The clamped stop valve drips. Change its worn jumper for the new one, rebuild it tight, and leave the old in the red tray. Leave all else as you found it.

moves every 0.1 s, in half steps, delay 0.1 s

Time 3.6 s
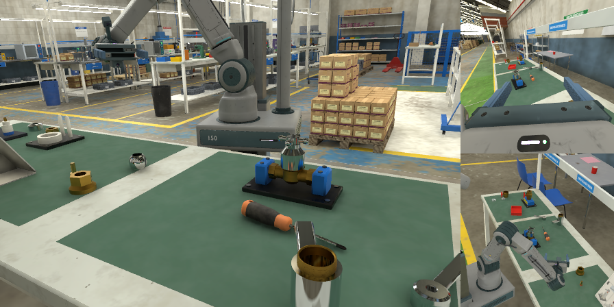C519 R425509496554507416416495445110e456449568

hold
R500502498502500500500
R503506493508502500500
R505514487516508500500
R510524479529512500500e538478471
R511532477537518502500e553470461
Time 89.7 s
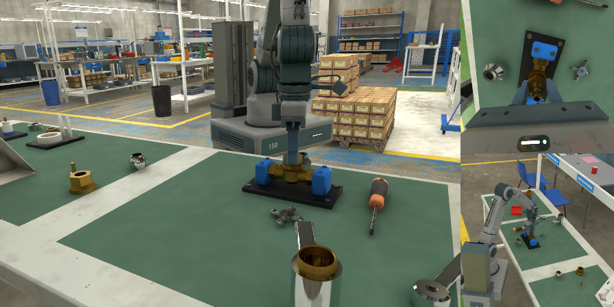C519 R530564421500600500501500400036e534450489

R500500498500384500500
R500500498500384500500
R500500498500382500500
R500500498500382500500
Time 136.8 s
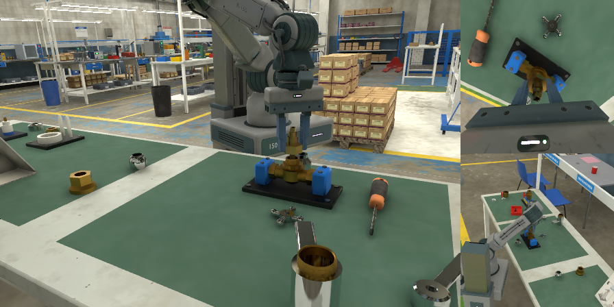C519 R530560420500600500401500485036e480469485

R500514500
R500512500
R500512500500508500500
R500508500500544500500
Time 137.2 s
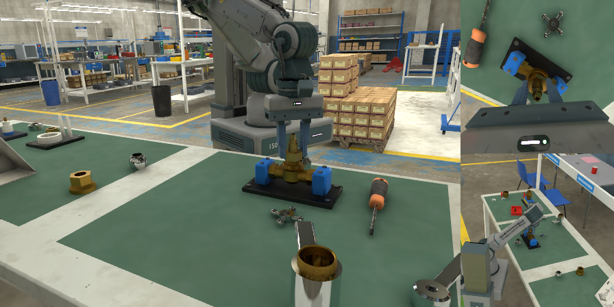C519 R530563421500600500401500485036e481470484

R500504500500586500500
R500504500500610500500
R500504500500616500500e540470505
R500504500502616500500
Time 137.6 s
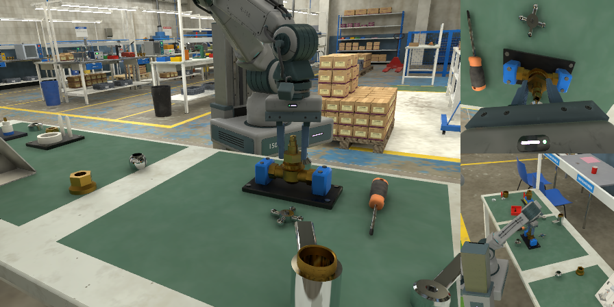C519 R530563421500600500406500534036e486465485

R500504500502616500500
R500504500502616500500
R500504500500616500500
R500504500500616500500
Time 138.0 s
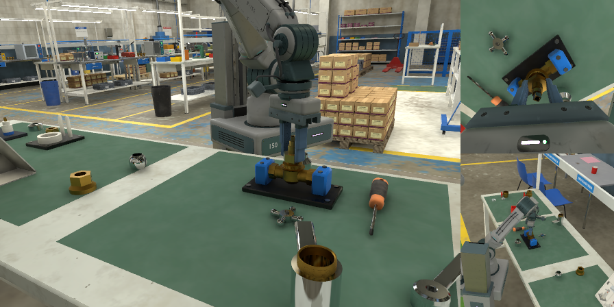C519 R530563421500600500470500595036e497458487

R500504500502618500500e537484502
R500504500502616500500
R500504498500616500500
R500504498500616500500
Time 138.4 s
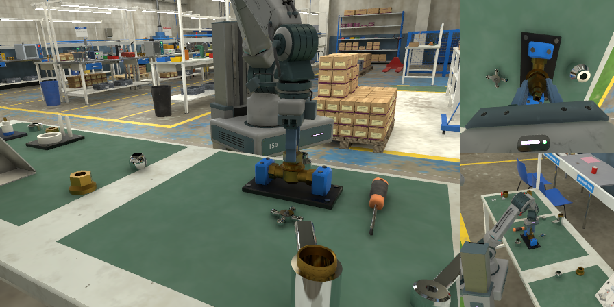C519 R530563421499600500549500587036e506454488

R500504498500616498500
R500504498500616498500e531494499
R500504498500616498500
R500504498500616498500
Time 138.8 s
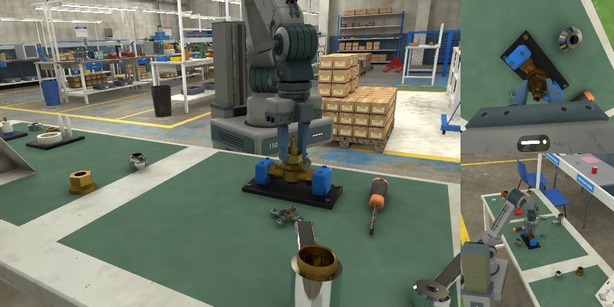C519 R530563421499600500597501523036e513452489

R500506498500616498500
R500504498500616498500
R500504498500616498500e524498498
R500506498500616498500
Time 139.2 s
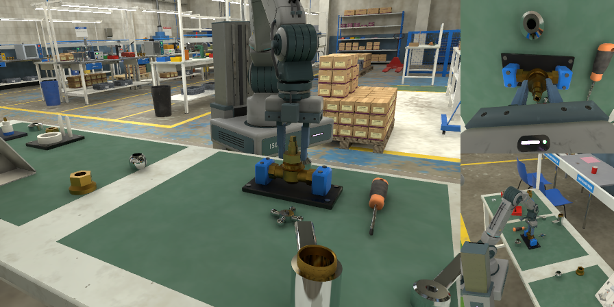C519 R530563421499600500584500445036e520451489

R500506498500616500500
R500506498500618500500
R498506499500618500500
R498506499500616500500e522500499
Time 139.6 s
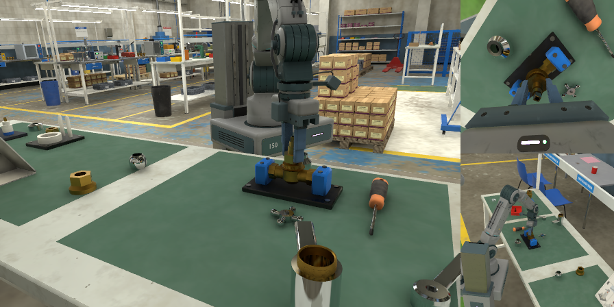C519 R530563421500600500527500404036e524450489

R498506499500616500500
R498506499500616500500
R498506499500616500500
R498506500500616500500
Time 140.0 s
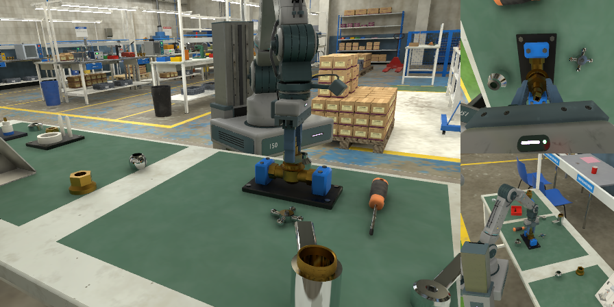C519 R530563421500600500439500420036e531450489

R498506500500612500500
R498504500500594500500e518502498
R498506500500572500500
R498506500500560500500e534504496
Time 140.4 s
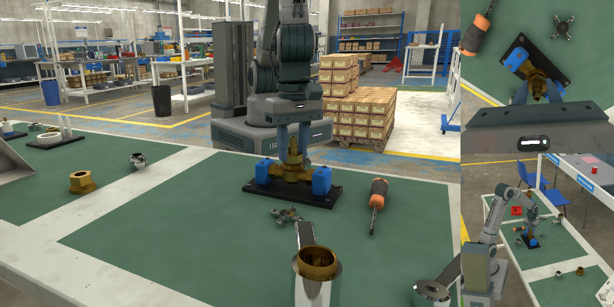C519 R530563421500600500402500480036e536450489

R498506500500554500500e561510496
R498506500500536500500
R498506500500516502500e526508498
hold
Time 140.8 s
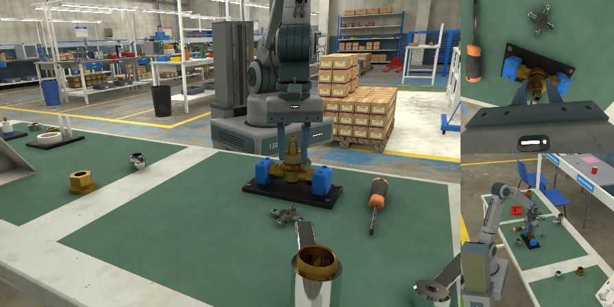C519 R530563421500600500400500509036e543451489

hold
R498506500500500500516
hold
hold
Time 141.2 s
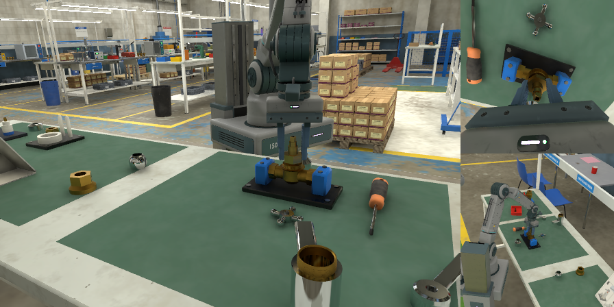C519 R530564421500600500401500511051e544452489

hold
R500500500500496502500
R500500500500458500500e506500499
R500500500500414500500
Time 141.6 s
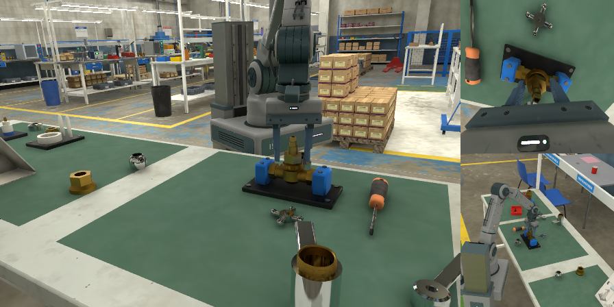C519 R530564421500600500400500508052e545452489

R500500500500388500500
R500500500500384500500
R500500500500384500500
R500500500500382500500
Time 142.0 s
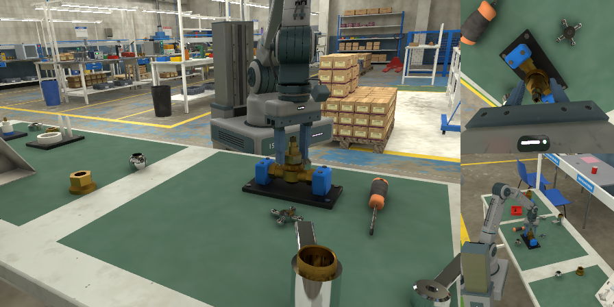C519 R530564421500600500424500436052e540451489

R500498500500382500500
R500498500500382498500
R500500500500384500500
R500500500500384500500
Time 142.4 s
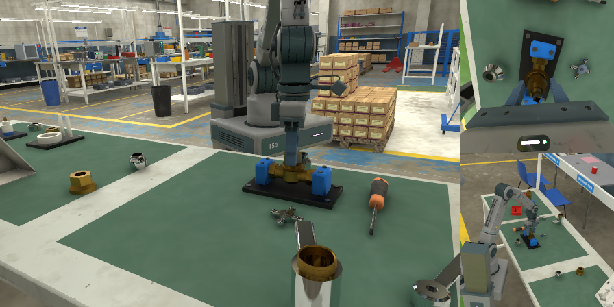C519 R530564421500600500487500401052e535450489

R502500500500382500500
R500500500502382500500
R500500500500384500500e465502498
R500500500500384500500
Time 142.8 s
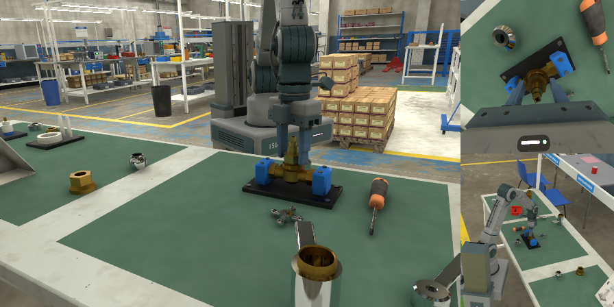C519 R530564421500600500572500431052e528450489

R498500500500382500500
R500500500500382500500
R502502500500384500500
R500500502500384500500
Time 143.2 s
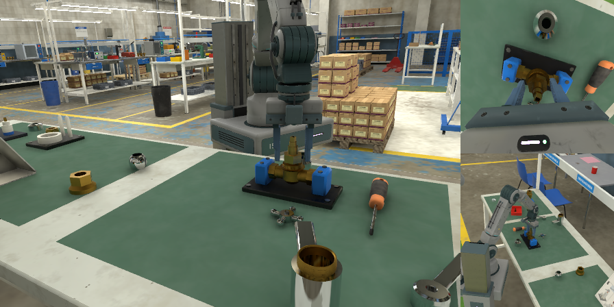C519 R530564420500600500600500497052e523451489

R500500500500382500500
R500500500500382500500
R500500500500384500500
R500500500500384500500e461508499
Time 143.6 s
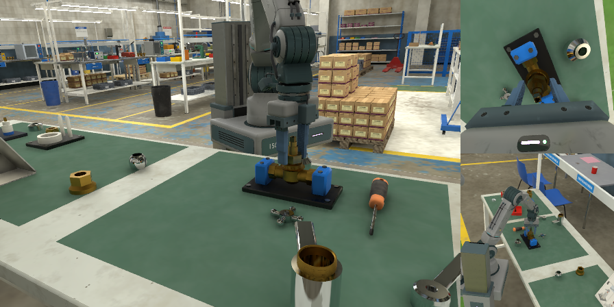C519 R530564421500600500561500579052e516452488

R500500500500382500500
R500500500500382500500
R500500500500384500500
R500500500500384500500
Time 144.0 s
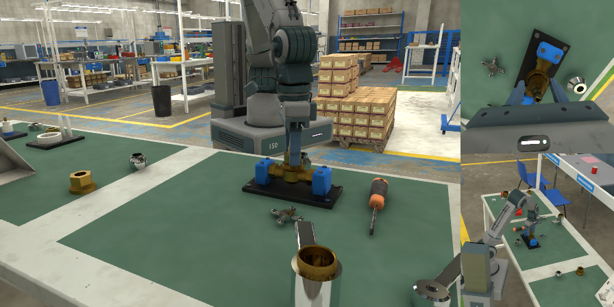C519 R530564421500600500482500598052e508454488

R500500500500384500500
R500500500498382500500
R500500500498382499500e452520497
R500500500500388500500e443528495
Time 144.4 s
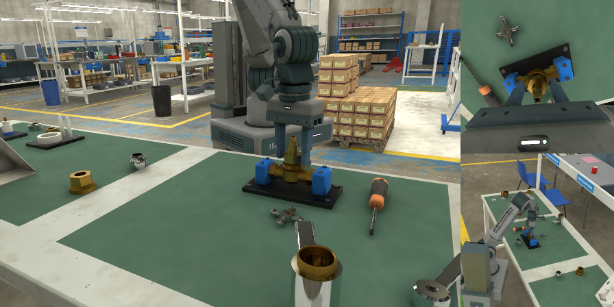C519 R530564421499600500415500552052e500457487

R500500500500426500500
R500500500500470500500
hold
hold
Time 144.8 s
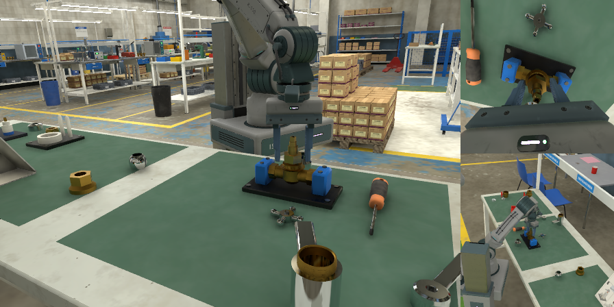C519 R530564421500600500401500511052e495460486

R500500500500500500460
R500500500500500500460
R500500500500500500460
R500500500
hold
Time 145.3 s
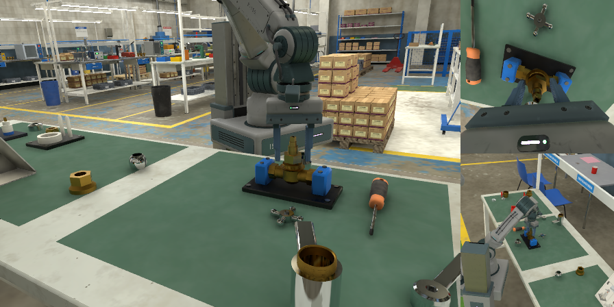C519 R530564421500600500401500511038e495460486

R500500500500500500490
R500500500500506500490
R500500500500540500490
R500500500500582500500
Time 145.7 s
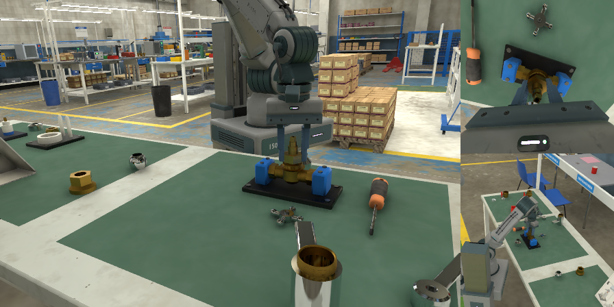C519 R530564421500600500401500515036e496459487

R500500500500606500500
R500500500502612500500
R500500500502612500500
R500500500500614500500
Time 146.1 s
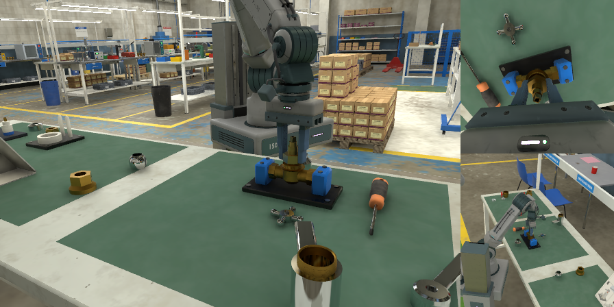C519 R530564421500600500437500578036e505455488

R500500500500614500500e531488501
R500500500500612500500
R500500500500612500500
R500500500500612500500
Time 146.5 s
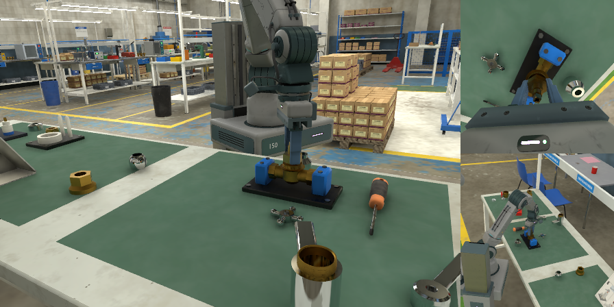C519 R530564421500600500503500600036e510453488

R501500498500612500500
R500500498500612500500
R500500498500614500500
R500500498500614500500
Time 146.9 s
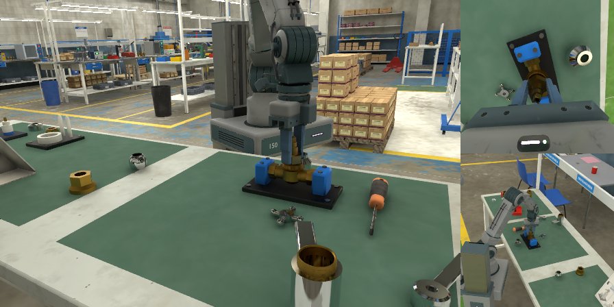C519 R530564421499600500574501567036e517451488

R500500498500612498500
R500500498500612498500e520498499
R500500498500612500500
R500500498500612500500
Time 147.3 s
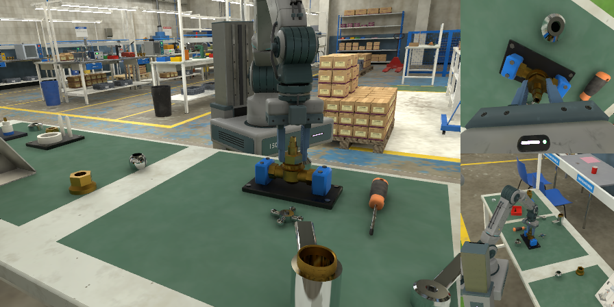C519 R530564421499600500599501483036e524450489

R500500498500614500500
R500500498500614500500
R498500499500612500500
R498500499500612500500
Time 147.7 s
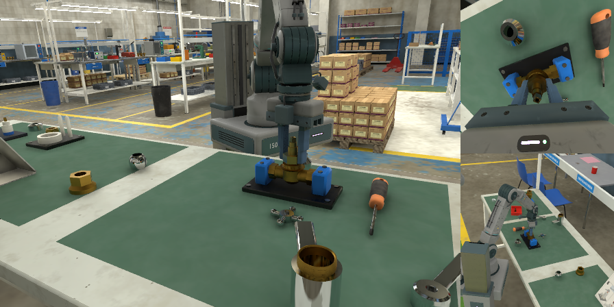C519 R530564421500600500556500417036e531450489

R498500499500612500500
R498500499500614500500e521502501
R498500499500614500500
R498500499500612500500
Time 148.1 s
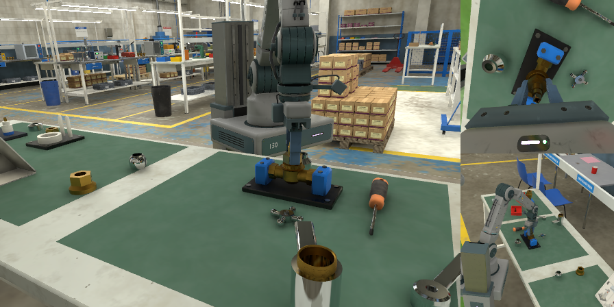C519 R530564421500600500489500401036e535451489

R498500500500612500500
R498500500500612500500
R498500500500612500500
R498500500500612502500
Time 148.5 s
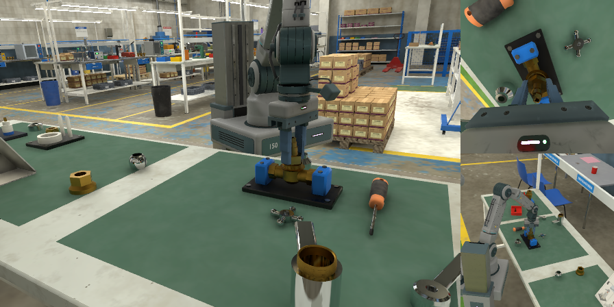C519 R530564421500600500415500447036e542452489

R498502500500608502500
R496502501500602502500e563516496
R498500500500574502500e569520496
R498500500500536502500
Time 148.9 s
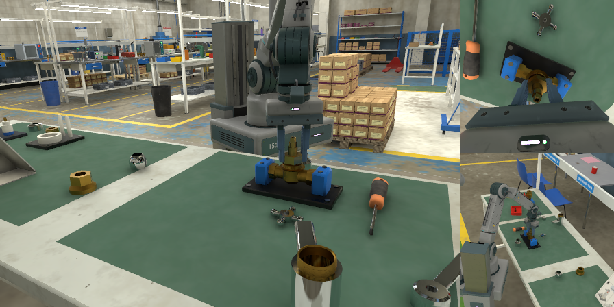C519 R530564420500600500402500519036e553454488

hold
hold
R498500500500500502516
hold
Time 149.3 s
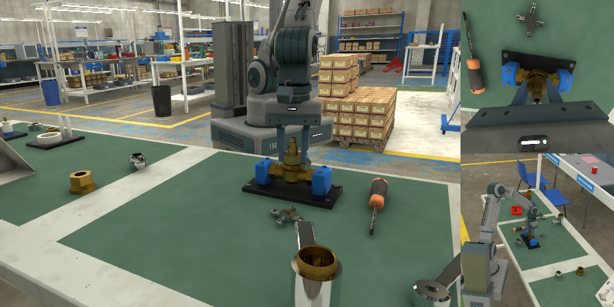C519 R530564420500600500404500527036e554455488

hold
R500500500500498500500
R500500500500488500500e506502499
R500500500500448500500e504502499
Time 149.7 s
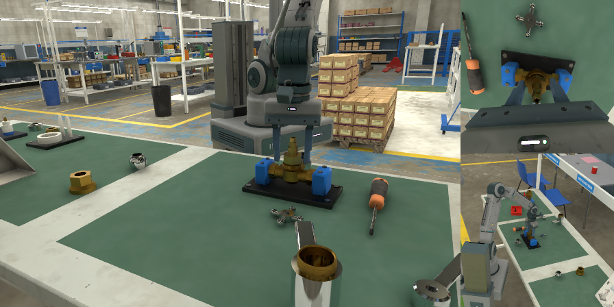C519 R530564420500600500404500526052e554455488

R502502501500408500500
R500500500500388500500
R498498500500384500500
R500500500500382500500
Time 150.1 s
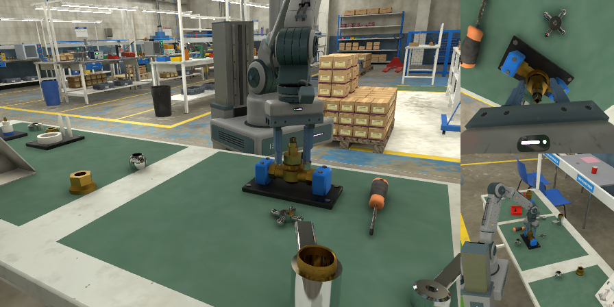C519 R530565421500600500404500473052e552454488

R502500500500382500500
R500500500502382500500
R500498500502382500500
R500500500500384500500
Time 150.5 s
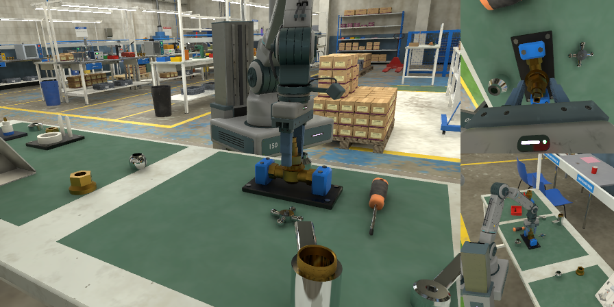C519 R530565421500600500456500410052e545452489

R500500500500384500500
R500500500500384500500
R500500500500382498500
R500500500500382500500
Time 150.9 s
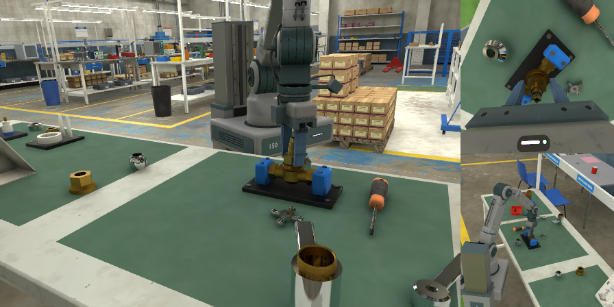C519 R530565420499600500546500411052e537451489

R498500500500382500500
R500500500500384500500
R500500500502384500500
R500500500500382500500
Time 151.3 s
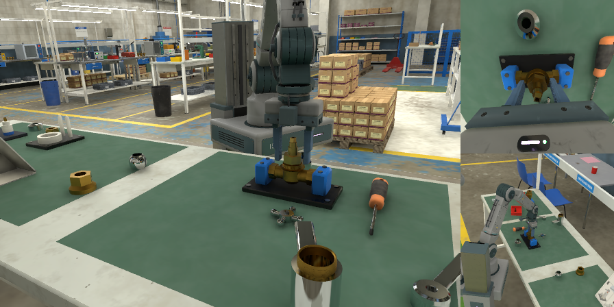C519 R530565420500600500594500465052e532450489

R500500500500382500500
R500500502500384500500
R500500500500384500500
R500500500500384500500
